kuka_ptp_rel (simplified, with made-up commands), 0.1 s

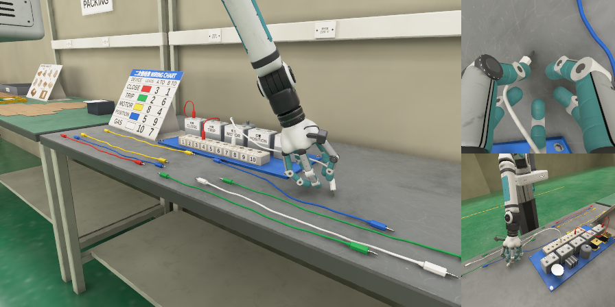R joints 36 72 78 -62 12 -67, 595 -440 39, 23 -39 -89, 4 92 -39, 39, tips 0 -28 146, 26 -8 147, 16 22 147, -16 22 147, -26 -9 146. Torso joints 851. Camera -80 -672 302, 77 57 -29, 59 -80 2

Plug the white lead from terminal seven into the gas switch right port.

PTP_REL {A1 0.06, A2 -0.06, A3 -0.72, A4 6.82, A5 1.06, A6 -7.39}
GRIP(39.2)
